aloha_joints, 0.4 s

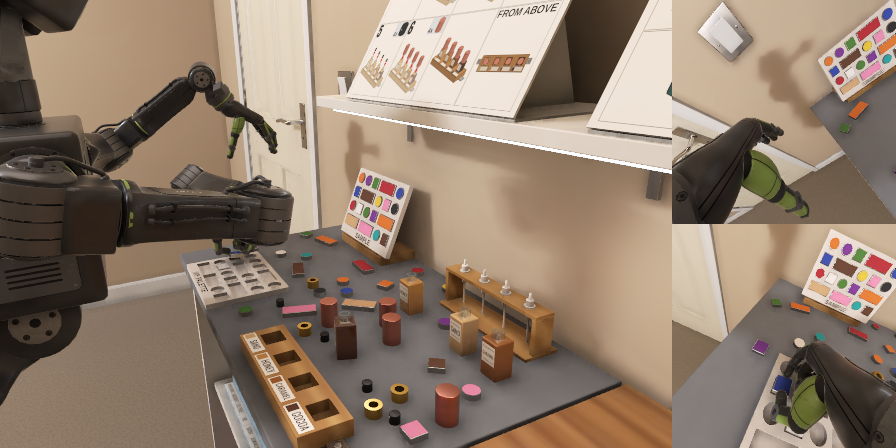R joints 76 -14 -93 91 -138 86 -66, 362 234 20, -9 29 -95, 99 -2 -10, 11, tips 18 28 107, 18 65 108, 6 45 63, -10 43 56, -22 41 51. L joints 55 72 -23 99 72 -89 15, 480 448 215, 1 0 -100, -100 0 -1, 96, tips 15 12 123, 21 -106 124, 4 -106 125, -13 -107 122, -28 -104 102. Torso joints 315. Base. Camera 127 -876 448, 38 87 -31, 91 -42 -4
[0.961, 1.258, -0.396, 1.724, 1.264, -1.546, 0.264, 1.00, 0.015, 0.012, 0.123, 0.021, -0.106, 0.124, 0.004, -0.106, 0.125, -0.013, -0.107, 0.122, -0.028, -0.104, 0.102, 1.320, -0.242, -1.630, 1.594, -2.416, 1.509, -1.148, 0.12, 0.018, 0.028, 0.107, 0.018, 0.065, 0.108, 0.006, 0.045, 0.063, -0.010, 0.043, 0.056, -0.022, 0.041, 0.051, 0.315, 0.000, 0.000, 0.000]

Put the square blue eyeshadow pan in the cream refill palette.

[0.962, 1.258, -0.396, 1.724, 1.265, -1.547, 0.263, 1.00, 0.015, 0.012, 0.123, 0.021, -0.106, 0.124, 0.004, -0.106, 0.125, -0.013, -0.107, 0.122, -0.028, -0.104, 0.102, 1.316, -0.234, -1.635, 1.604, -2.426, 1.503, -1.138, 0.00, 0.018, 0.034, 0.104, 0.019, 0.059, 0.106, 0.006, 0.045, 0.063, -0.010, 0.043, 0.056, -0.021, 0.041, 0.051, 0.314, 0.000, 0.000, 0.000]
